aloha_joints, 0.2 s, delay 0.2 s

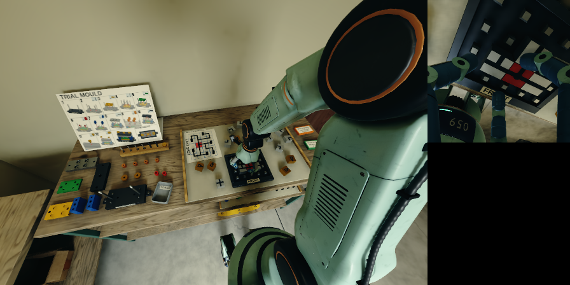R joints -1 14 133 -2 25 92, 334 3 76, 1 -1 -100, 1 -100 1, 54, tips 0 -35 147, 31 17 147, -31 17 147. Torso joints 290. Base. Camera 44 197 682, 58 -11 -80, -18 -98 0
[-0.015, 0.245, 2.329, -0.028, 0.437, 1.598, 0.38, 0.000, -0.035, 0.147, 0.031, 0.017, 0.147, -0.031, 0.017, 0.147, 0.290, 0.000, 0.000, 0.000]

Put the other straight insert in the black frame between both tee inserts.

[0.125, 0.303, 2.178, 0.016, 0.537, 1.412, 0.38, 0.000, -0.034, 0.146, 0.031, 0.017, 0.147, -0.031, 0.018, 0.147, 0.290, 0.000, 0.000, 0.000]
